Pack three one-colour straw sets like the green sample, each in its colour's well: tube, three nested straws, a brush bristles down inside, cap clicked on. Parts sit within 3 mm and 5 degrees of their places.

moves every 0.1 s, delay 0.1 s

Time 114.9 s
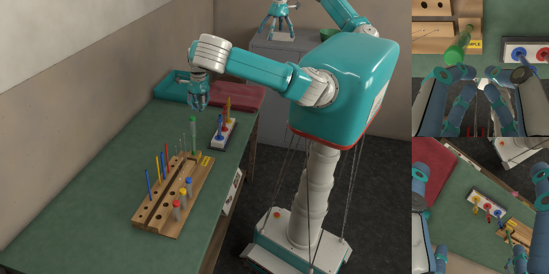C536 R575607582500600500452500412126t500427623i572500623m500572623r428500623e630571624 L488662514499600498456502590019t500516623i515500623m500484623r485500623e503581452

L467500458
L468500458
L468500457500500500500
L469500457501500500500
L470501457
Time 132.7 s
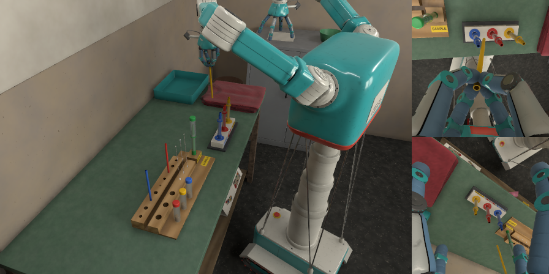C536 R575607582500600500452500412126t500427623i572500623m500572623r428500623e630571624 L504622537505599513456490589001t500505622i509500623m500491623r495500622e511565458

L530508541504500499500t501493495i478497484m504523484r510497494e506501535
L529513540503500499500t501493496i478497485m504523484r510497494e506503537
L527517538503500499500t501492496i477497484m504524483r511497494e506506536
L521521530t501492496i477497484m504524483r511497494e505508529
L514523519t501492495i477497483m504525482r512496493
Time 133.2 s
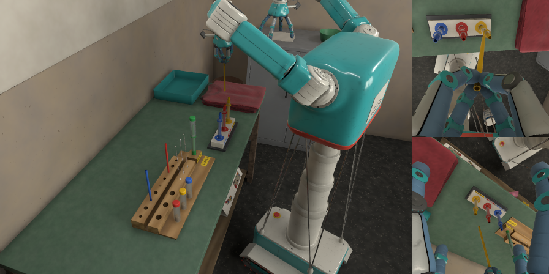C536 R575607582500600500452500412126t500427623i572500623m500572623r428500623e630571624 L519629559506598518456486589001t500506622i509500622m500491623r494500622e514566478

L507514508501500500500t501491495i476497483m504525482r512496492
Lt501491495i476497483m504525482r513496492
Lt501491495i476497483m504525482r513496492
Lt501491494i476497483m504525481r513496492
L501500499t502490494i476497483m504526481r514496492
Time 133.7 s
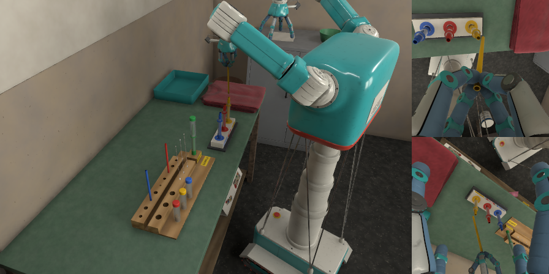C536 R575607582500600500452500412126t500427623i572500623m500572623r428500623e630571624 L522635565507598520456485588001t500505622i509500622m500491623r495500622e514569484

L501504495t502490494i475497482m504526480r514496491
L501507491t502490494i475496482m504526481r515496491
L501506492t502490493i475496481m504526480r515496490
L501505496t502489493i474496481m504527479r515496490
L501505499t502489494i474496481m504527479r515496490
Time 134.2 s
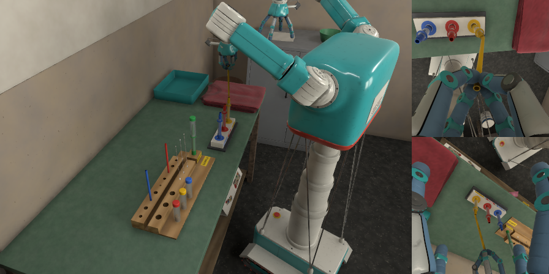C536 R575607582500600500452500412126t500427623i572500623m500572623r428500623e630571624 L523638562507598520456485588001t500505622i509500622m500491623r495500622e513569482

L501505500t502490494i474496480m504528479r515496490
L501503499t502490493i474496480m504528478r515496490
Lt502489493i474496480m504528478r515496490
Lt502490493i474496480m504528478r515496490
L501498500t502490494i474496480m505528479r515495491
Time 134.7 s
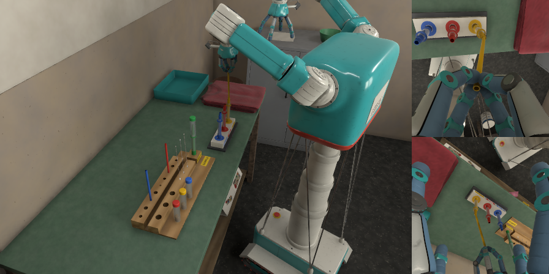C536 R575607582500600500452500412126t500427623i572500623m500572623r428500623e630571624 L523640562507598520456485588000t500505622i509500622m500491623r495500622e513570482

Lt502490494i473496480m505528478r515495491
Lt502490494i473496480m505528478r514495491
L502498505496500501500t502490494i473496480m505528478r515495491
L505497515490500503500t502490494i473496480m505528478r515495491
L508497523486500505500t502490494i473496480m505528478r515495491
L509498525485500505500t502490494i473496480m505528478r515495491
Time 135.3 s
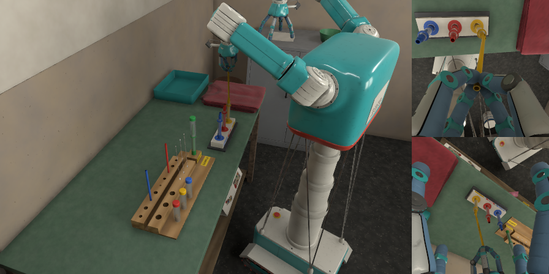C536 R574607582500600500452500412126t500427623i572500623m500572623r428500623e630571624 L523640565505599513456491589001t500505622i509500622m500491623r495500622e515570488

L507503519488500504500t502490494i473496479m505528478r514495490
L505509512492500503500t502490494i473496479m505528477r514495490
L503519506495500502500t502490494i473496479m505528477r514495490
L502530502t502490494i473496479m505528477r514495491
L501539500t502490494i473496479m505528478r514495492
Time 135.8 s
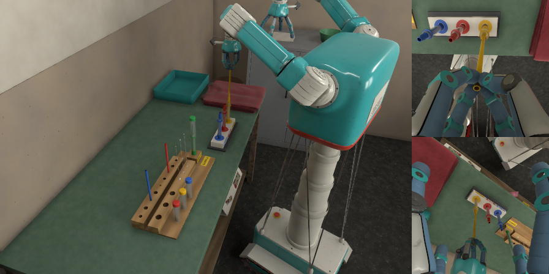C536 R575607582500600500452500412126t500427623i572500623m500572623r428500623e630571624 L526644574499600493456506590001t500505622i509500622m500491622r495500622e525576507

L500543499t502490494i473496479m505528478r514495492
L501546499t502490494i473496479m505528478r514495492
L501546499t502490494i473495479m505528478r514495491
L501541499t502491494i473495479m505528477r514495491e499522508
L501534499t502491494i473495479m505528477r514494491e502516507
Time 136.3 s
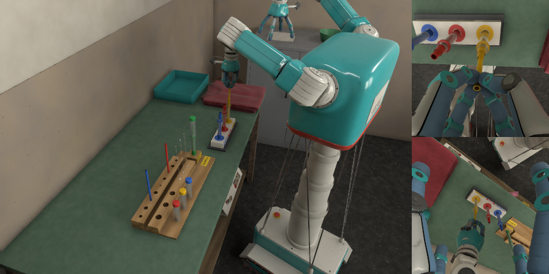C536 R575607582500600500452500412126t500427623i572500623m500572623r428500623e630571624 L526668574499600493456506590001t500505622i509500622m500491622r495500622e523588511

L501522499t502491495i473495479m505528478r513494492e501512505
L501509499t502491495i473495479m505528478r513494492
Lt502491495i473495479m505528478r513494492
Lt502491495i473495479m506528478r513494492
Lt502491495i473495479m506528478r513494492
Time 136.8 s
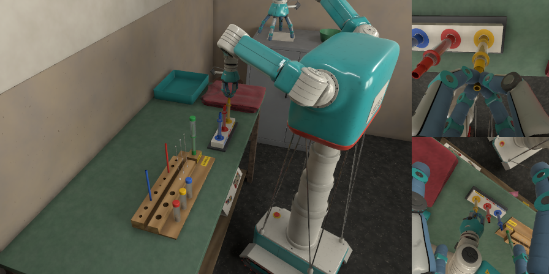C536 R575607582500600500452500412126t500427623i572500623m500572623r428500623e630571624 L526679574499600493456506590001t500506622i509500622m500491622r495500622e523594513

Lt501495497i485498491m502516490r507497496
Lt500500499i499500500m500501500r501500500
Lt500502500i501500500m500499500r499500500
Lt500503500i502500500m500498500r497500500
Lt500504500i503500499m500497499r496500499
Lt500506500i504500499m500496499r493500500
Li505500500m500496500
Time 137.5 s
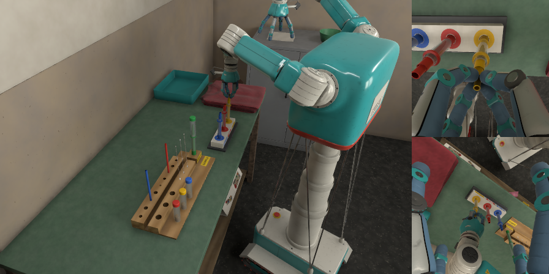C536 R575607582500600500452500412126t500427623i572500623m500572623r428500623e630571624 L526679574499600493456506590008t500509622i512500623m500488623r491500622e523594513

Li502500500m500498500r495500501
L501492500t500502501i500500501
L501480500
L498469496
L493462490
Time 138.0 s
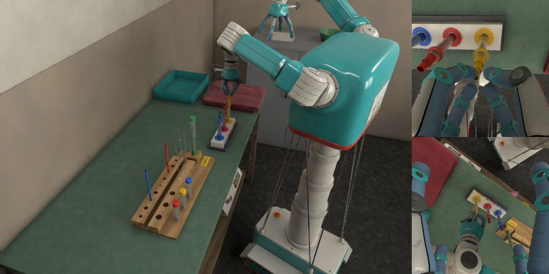C536 R574607583500600500452500412126t500427623i572500623m500572623r428500623e630571624 L526674574499600493456506590016t500514623i515500623m500485623r486500623e523592512

L486464480
L478472469
L472482461
L470490457
L470494457501500500500
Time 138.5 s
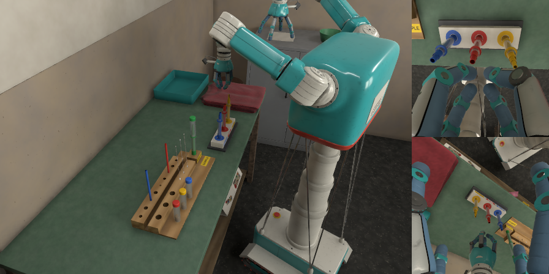C536 R574607582500600500452500412126t500427623i572500623m500572623r428500623e630571624 L515660559499600493456505590016t500514623i515500623m500485623r486500623e516580498

L469495456
L468495457e486493459
L468495457500500499500e489495459
L469495458501500499500e490498459
L468496457e491500458
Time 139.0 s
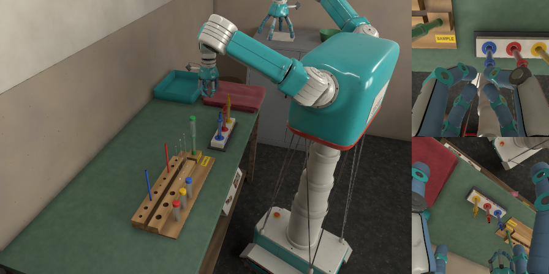C536 R575608583500600500452500412126t500427623i572500623m500572623r428500623e630572624 L498658536500600495456504590016t500514623i515500623m500485623r486500623e507576475

L468496457e494501460
L468497457501500500500e496503461
L469497457
L469498457
L469499456
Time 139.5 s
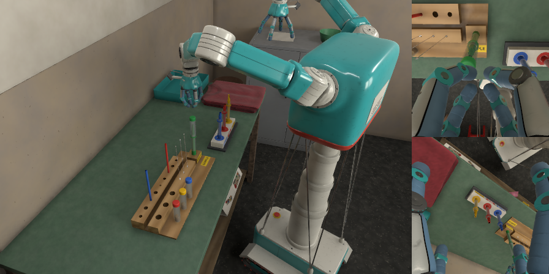C536 R575607582500600500452500412126t500427623i572500623m500572623r428500623e630572624 L481657513500600497456503590016t500514623i515500623m500485623r486500623e505577453

L469500456501500500500
L471502456
L472504456e503507474
L473511457501500500500e503508478
L476520461
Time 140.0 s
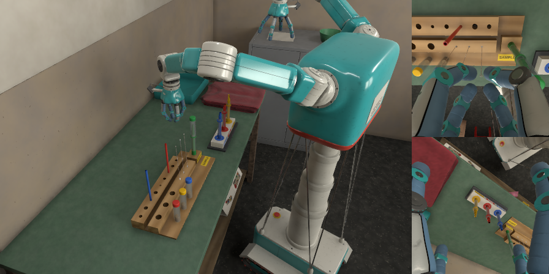C536 R575607582500600500452500412126t500427623i572500623m500572623r428500623e630571624 L465659489500600498456502590016t500514623i515500623m500485623r486500623e506581436

L482527470
L490529483501500501500
L497522493
L500509498
hold
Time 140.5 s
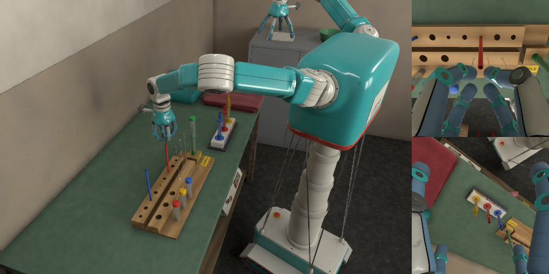C536 R574607582500600500452500412126t500427623i572500623m500572623r428500623e630572624 L459672478500600500456500590016t500514623i515500623m500485623r486500623e505587431

hold
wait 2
L501509500
L500518500
L500521499
L500517500
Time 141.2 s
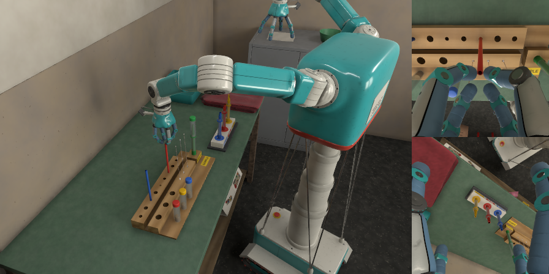C536 R575607582500600500452500412126t500427623i572500623m500572623r428500623e630572624 L459676478500600500456500590016t500514623i515500623m500485623r486500623e504589433

L501510500
hold
hold
L501498499
Lt500496500i495500500m500503501r503500501
Lt500495500m500504501r504500501
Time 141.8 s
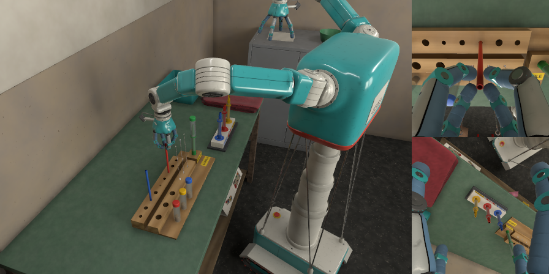C536 R575607582500600500452500412126t500427623i572500623m500572623r428500623e630572624 L459681478500600500456500590016t500514623i514500623m500485623r486500623e503591434

Lt500495500i494500500m500505500r505500500
Lt500495500i494500500m500506500r506500500
Lt500495500i494500500m500506500r506500500
Li497500500m500502500r502500500
Lt500494496i489500493m500511493r511500493
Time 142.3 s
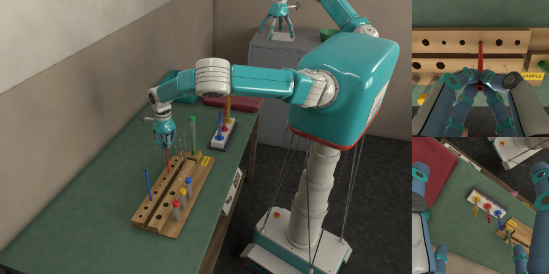C536 R575607582500600500452500412126t500427623i572500623m500572623r428500623e630572624 L459681478500600500456500590005t500508624i509500625m500490625r490500625e503591434

Lt500488491i480500486m500520486r520500486
L501497499t500483487i474500479m500527479r526500479
L501486500t500485489i476500482m500526480
L500474500t500487491i479500484r527500480
L500465502t500488492i480500485m500525482r525500482e506485496
